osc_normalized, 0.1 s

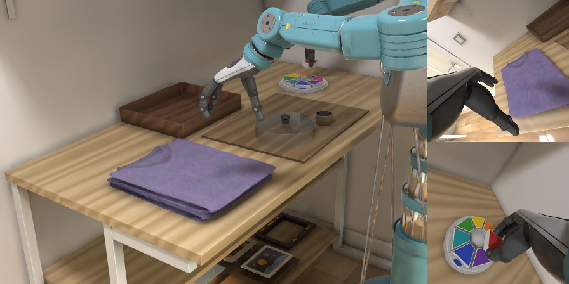R 432 -498 98, 0 0 -100, 26 -97 0, 36, tips 15 19 124, 21 70 125, 4 70 125. L 430 390 233, 0 0 -100, -100 0 0, 96, tips 15 12 123, 21 -106 124, 4 -106 125. Base. Camera 55 1531 698, 32 -86 -40, -94 -33 -4

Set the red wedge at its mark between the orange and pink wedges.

[-0.008, -0.063, -0.008, 0.002, -0.005, -0.222, 0.56, 0.000, 0.000, 0.000, 0.000, 0.000, 0.000, 0.000, 0.000, 0.000, 0.000, 0.000, 0.000, 0.000, 0.000, 0.000, -1.00, 0.000, 0.000, 0.000, 0.000, 0.000, 0.000, 0.000, 0.000, 0.000, 0.000, 0.000, 0.000]
